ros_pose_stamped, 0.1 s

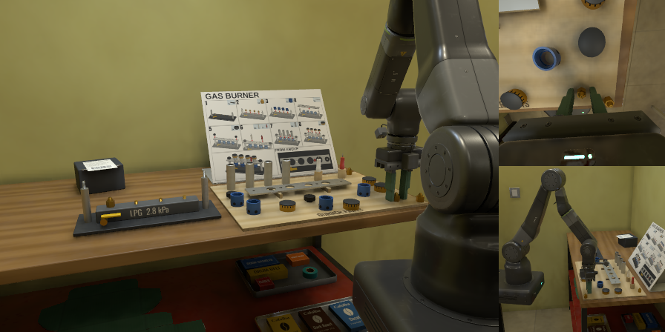R 466 -80 23, 0 0 -100, 28 -96 0, 29. Base. Camera -409 337 325, 97 -6 -24, -6 -100 -1
pose: {position: {x: 0.4662, y: -0.0803, z: 0.0234}, orientation: {x: -0.990, y: -0.141, z: -0.001, w: 0.002}}
gripper: {position: 0.0295}
base: {forward: 0.0000, left: 0.0000, turn_left: 0.000}

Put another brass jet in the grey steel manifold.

pose: {position: {x: 0.4659, y: -0.0801, z: 0.0235}, orientation: {x: -0.990, y: -0.141, z: -0.002, w: 0.002}}
gripper: {position: 0.0095}
base: {forward: 0.0000, left: -0.0001, turn_left: 0.000}
